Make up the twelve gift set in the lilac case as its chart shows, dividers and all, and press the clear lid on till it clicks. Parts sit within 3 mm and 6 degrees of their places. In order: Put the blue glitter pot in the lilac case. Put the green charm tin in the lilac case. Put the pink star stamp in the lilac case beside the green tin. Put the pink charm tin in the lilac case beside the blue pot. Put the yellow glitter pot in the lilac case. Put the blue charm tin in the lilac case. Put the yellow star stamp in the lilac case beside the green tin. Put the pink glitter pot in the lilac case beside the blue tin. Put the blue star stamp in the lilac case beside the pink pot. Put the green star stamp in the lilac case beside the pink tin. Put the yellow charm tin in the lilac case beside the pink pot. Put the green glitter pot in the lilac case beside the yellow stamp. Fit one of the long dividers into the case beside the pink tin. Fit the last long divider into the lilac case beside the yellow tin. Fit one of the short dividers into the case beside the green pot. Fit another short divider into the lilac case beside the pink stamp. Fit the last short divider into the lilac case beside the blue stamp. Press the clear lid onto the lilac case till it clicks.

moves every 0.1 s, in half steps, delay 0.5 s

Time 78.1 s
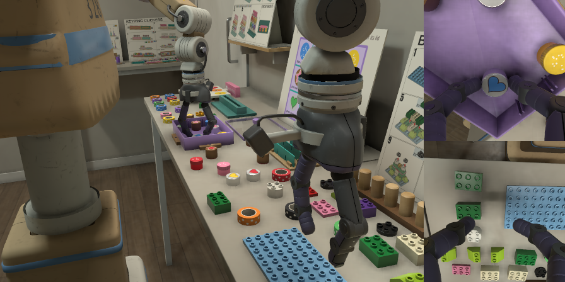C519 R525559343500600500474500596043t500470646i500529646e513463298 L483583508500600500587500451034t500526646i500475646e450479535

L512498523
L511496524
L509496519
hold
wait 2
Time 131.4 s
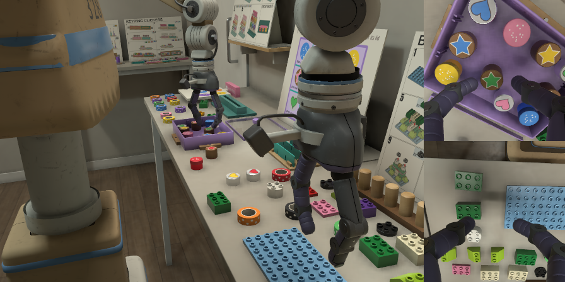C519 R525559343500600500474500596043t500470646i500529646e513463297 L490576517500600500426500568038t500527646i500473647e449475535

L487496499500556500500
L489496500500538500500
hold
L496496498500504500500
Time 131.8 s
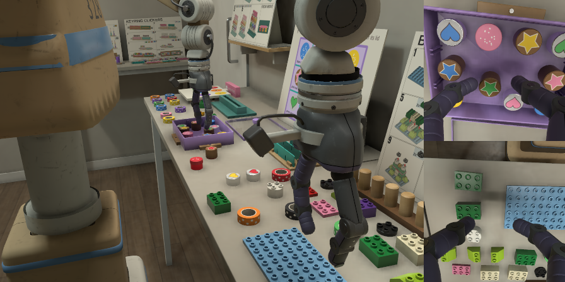C519 R525559343500600500474500596043t500470646i500529646e513463297 L487576517500600500465500594038t500527646i500473647e447474536

L498498499
hold
hold
Lt500488500i500512500
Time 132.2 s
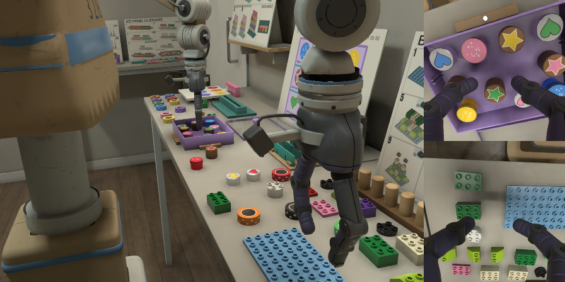C519 R525559343500600500474500596043t500470646i500529646e513463297 L485576517500600500499500600038t500527646i500473647e446474537

hold
Lt500488500i500513500
Lt500496499i500506498
Lt500497500i500504500
Lt500496499i500505498
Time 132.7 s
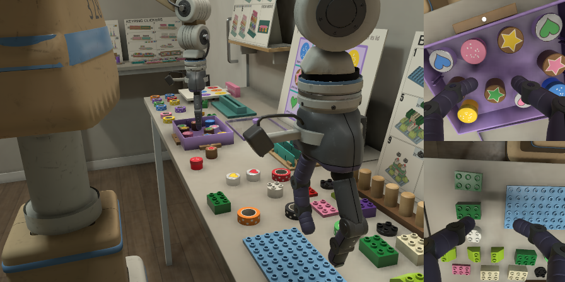C519 R525559343500600500473500596043t500470646i500529646e513463298 L485576517500600500499500600033t500525646i500476647e446474537

Lt500498500i500501500
Lt500497499i500505498
L498504499t500501500i500499501
L500518500
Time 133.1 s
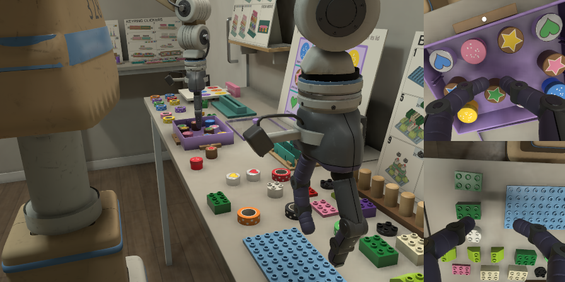C519 R525559343500600500473500596043t500470646i500529646e513463297 L485576517500600500499500600010t500514646i500487646e446474537

L501528498500498500500
L501532498
L504524500
L513510499
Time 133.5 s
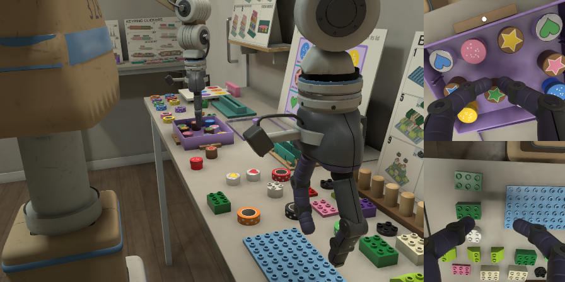C519 R525559343500600500474500596043t500470646i500529646e513463297 L485576517500600500499500600003t500511645i500491645e446474537

L520500498
L524496499
L520496500
hold
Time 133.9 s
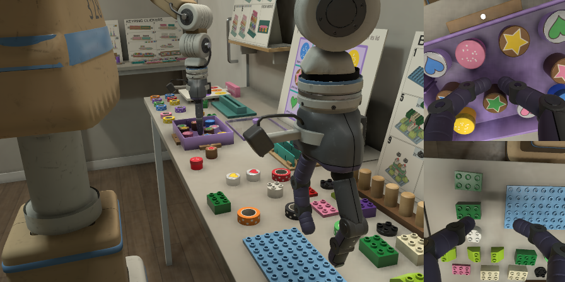C519 R525559343500600500474500596043t500470646i500529646e513463297 L486583517500600500498500600007t500512646i500489646e448477536

hold
L498498499
hold
L501498498500502500500
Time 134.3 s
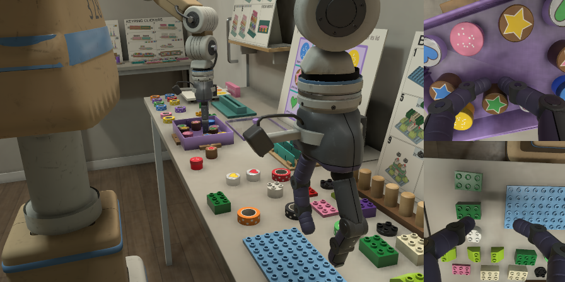C519 R525559343500600500474500596043t500470646i500529646e513463297 L490583517500600500498500600007t500512646i500489646e452478534

L504498500
L508498501500504500500
L510496502
L506496501
L503496499501502498500
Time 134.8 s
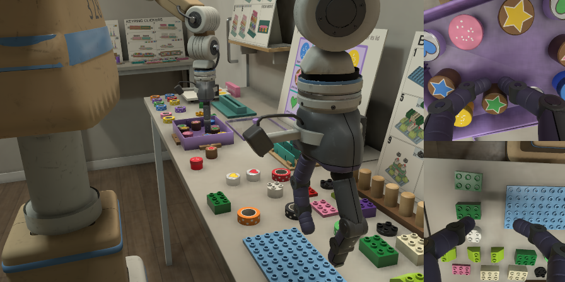C519 R525559343500600500474500596043t500470646i500529646e513463297 L491583517500600500499500600007t500512646i500489646e452478534

hold
L498498499500500500500
hold
hold
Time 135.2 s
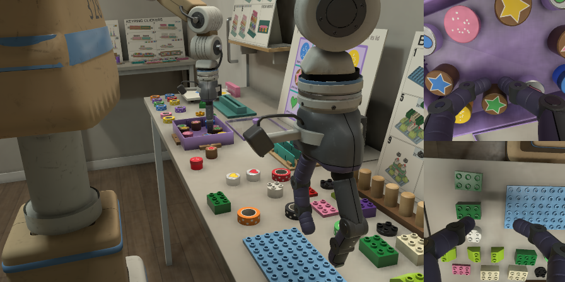C519 R525559343500600500474500596043t500470646i500529646e513463297 L493583517500600500501500600007t500512646i500489646e454478533

L494488499
L492474499
L494454499
L496440498
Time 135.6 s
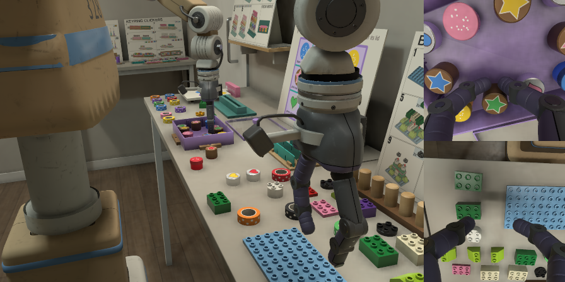C519 R525559343500600500473500596043t500470646i500529646e513463297 L493583517500600500501500600007t500512646i500489646e454478533

L500434485500502500500
L503440468500504500500
L506458446500510500500
L510480426501512503500
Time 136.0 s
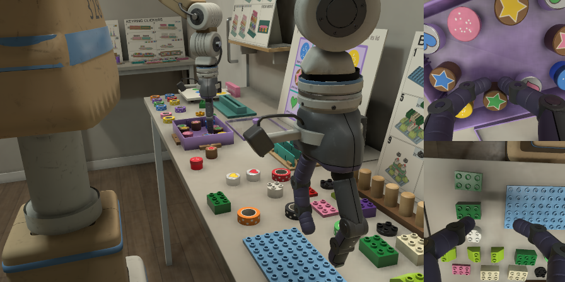C519 R525559343500600500473500596043t500470646i500529646e513463297 L492578517500600500501500600007t500512646i500489646e452476534

L514492406501514503500
L516496390500516500500e571496445
L517498383500518500500
L518496382498520499500
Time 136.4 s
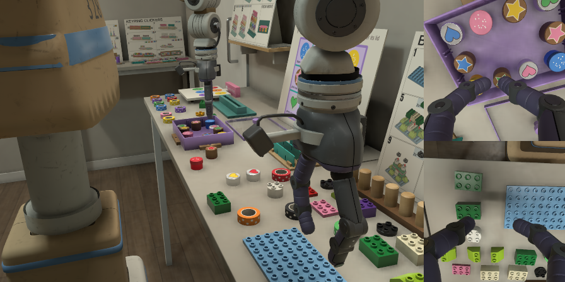C519 R525559343500600500474500596043t500470646i500529646e513463297 L493567511501600500504500600007t500512646i500489646e452470534

L517498383498518499500
L515498383498518499500
L516498385500518500500
L517496383500518500500e554502403
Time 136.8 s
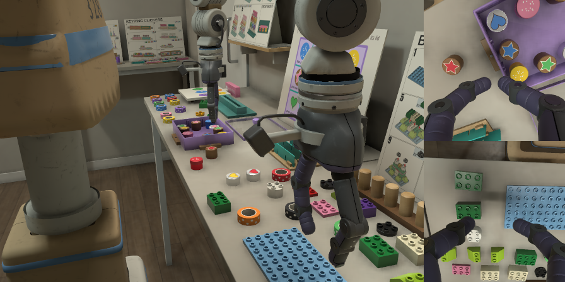C519 R525559343500600500474500596043t500470646i500529646e513463298 L497566490500600501516499599007t500512646i500489646e465469523

L516498385500518500500e547500400
L516498391498518499500
L511498413498514499500
L506498444498510499500
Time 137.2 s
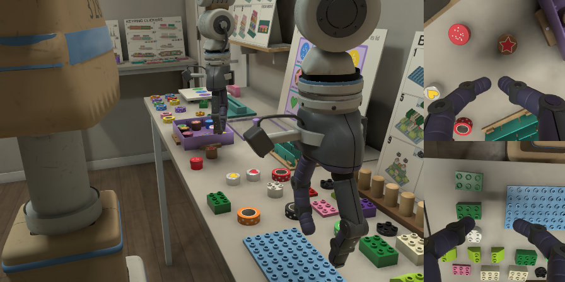C519 R525559343500600500474500596043t500470646i500529646e513463298 L501566466500600501528499596007t500512646i500489646e478471507

L501498472
hold
hold
L497496501
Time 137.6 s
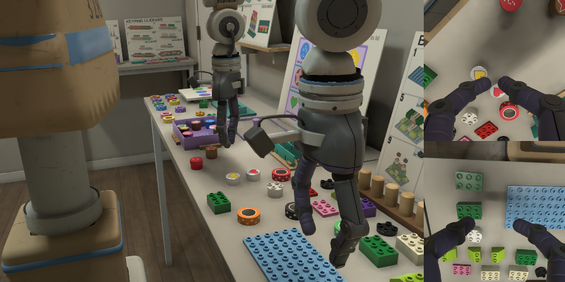C519 R525559342500600500473500596043t500470646i500529646e513463298 L504566445500600500539500592007t500512646i500489646e485471491

hold
hold
L497498503
hold
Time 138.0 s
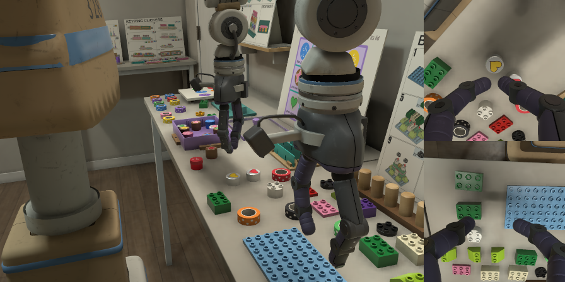C519 R525559343500600500473500596043t500470646i500529646e513463298 L505566440500600500542500591007t500512646i500489646e487472484

hold
L497498503
hold
hold
L497514501500496500500t500512500i500487500
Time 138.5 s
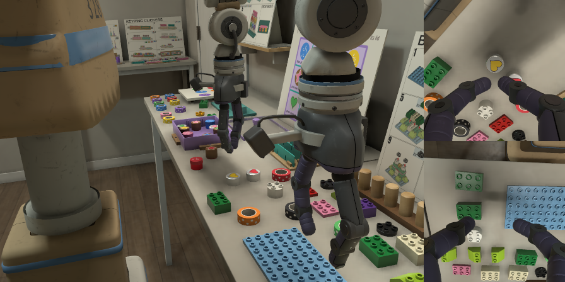C519 R525559343500600500474500596043t500470646i500529646e513463298 L505566440500600500542500591007t500512646i500489646e487472484

L498532499500492500500t500518500i500482500
L498542499500490500500
L497540501t500507500i500491500
L497536501500496500500
L497530501
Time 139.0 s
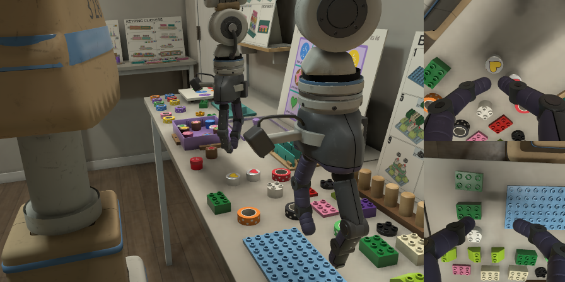C519 R525559343500600500473500596043t500470646i500529646e513463298 L505567440500600500541500591013t500515646i500486647e487473484

L497526501
L497524501
L497524501
L497522501
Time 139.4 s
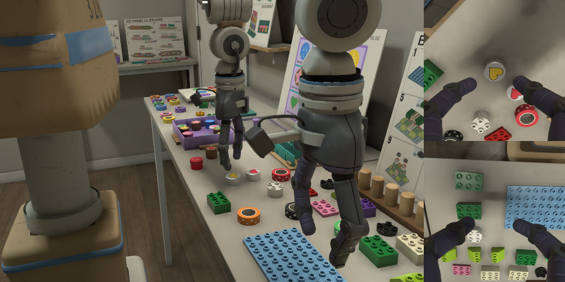C519 R525559343500600500474500596043t500470646i500529646e513463298 L505576440499600500536500593042t500530646i500471647e487479482

L497512503
hold
hold
hold
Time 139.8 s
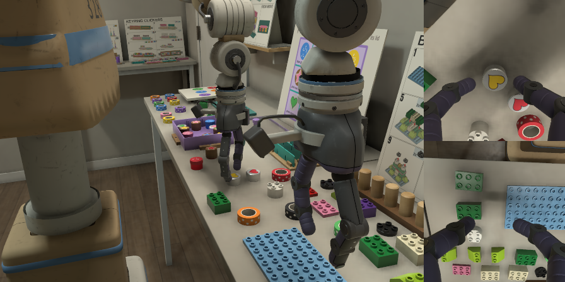C519 R525559343500600500473500596043t500470646i500529646e513463298 L505581440499600500536500593043t500530646i500471647e487482482

Lt500496500i500505500
L497498501
Lt500496500i500505500
Lt500496500i500505500
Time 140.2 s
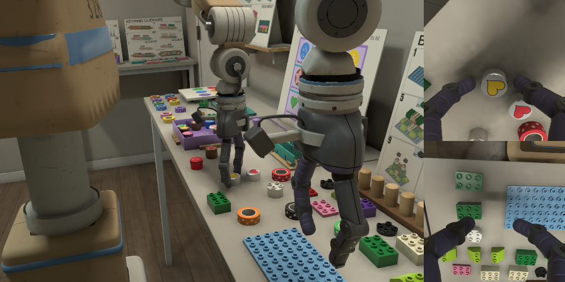C519 R525559343500600500473500596043t500470646i500529646e513463298 L505584440500600500536500593043t500530646i500471647e486484481

Lt500496500i500505500
Lt500496500i500505500
Lt500501500i500501500
Lt500497499i500506498
Lt500492498i500512496
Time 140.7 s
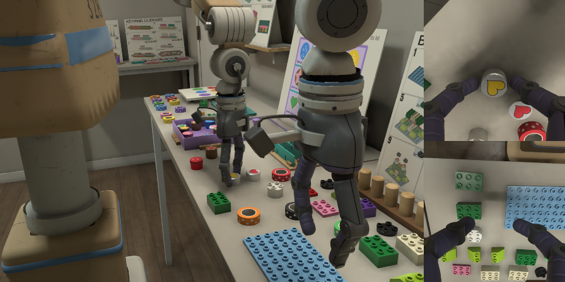C519 R525559343500600500474500596043t500470646i500529646e513463298 L505584440500600500536500593033t500525646i500476647e486484481

Lt500488496i500516494
L497494501
L497474501i500516495
L497452501
L497432503e503450508
